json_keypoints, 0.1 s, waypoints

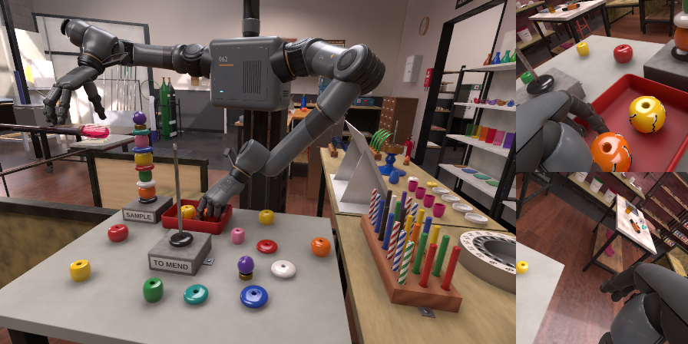R 552 -249 308, 0 0 -100, 100 0 0, 96, tips 17 -13 122, 29 106 123, 6 107 125, -18 107 121. L 407 63 29, -11 -32 -94, -98 17 6, 31, tips 17 -14 123, 26 -77 125, 6 -45 63, -14 -42 56. Camera 1006 491 401, -86 -40 -31, -43 90 3
{"right": {"points": [552.0, -249.5, 427.8, 493.9, -249.4, 307.8, 609.9, -249.3, 307.7], "thumb": [16.8, -12.7, 121.9], "index": [29.1, 106.0, 123.5], "middle": [5.6, 107.0, 124.6], "ring": [-18.0, 106.8, 121.1]}, "left": {"points": [421.2, 101.1, 141.9, 382.5, 67.1, 30.7, 432.4, 58.3, 27.6], "thumb": [16.6, -13.7, 123.4], "index": [26.3, -77.1, 124.9], "middle": [5.6, -45.0, 63.4], "ring": [-13.5, -42.5, 56.4]}}

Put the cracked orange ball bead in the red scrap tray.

{"right": {"points": [551.9, -250.1, 427.9, 493.8, -250.2, 307.9, 609.8, -249.8, 307.8]}, "left": {"points": [421.8, 100.9, 173.4, 380.5, 67.5, 62.2, 435.9, 57.7, 58.8], "thumb": [16.6, -8.3, 123.4], "index": [26.3, -82.2, 124.8], "middle": [5.6, -44.0, 66.4], "ring": [-13.5, -41.5, 58.4]}}
